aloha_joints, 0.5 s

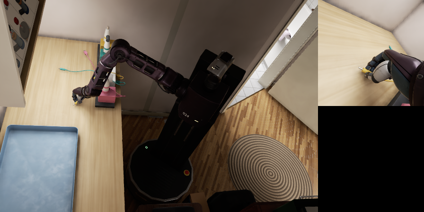R joints -35 123 -34 102 -118 39 -29, 278 -591 27, 6 -2 -100, -24 -97 0, 5, tips 13 29 104, 20 46 105, 5 48 105, -8 34 48, -18 34 44. Torso joints 668. Base. Camera 1033 5 1290, -63 -13 -77, -47 85 24
[-0.608, 2.139, -0.589, 1.773, -2.055, 0.672, -0.505, 0.07, 0.013, 0.029, 0.104, 0.020, 0.046, 0.105, 0.005, 0.048, 0.105, -0.008, 0.034, 0.048, -0.018, 0.034, 0.044, 0.668, 0.000, 0.000, 0.000]

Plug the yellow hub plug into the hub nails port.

[-0.754, 1.991, -0.447, 1.264, -1.533, 0.719, -1.015, 0.01, 0.015, 0.047, 0.097, 0.018, 0.036, 0.101, 0.004, 0.040, 0.100, -0.009, 0.035, 0.047, -0.018, 0.035, 0.043, 0.668, 0.000, 0.000, 0.001]
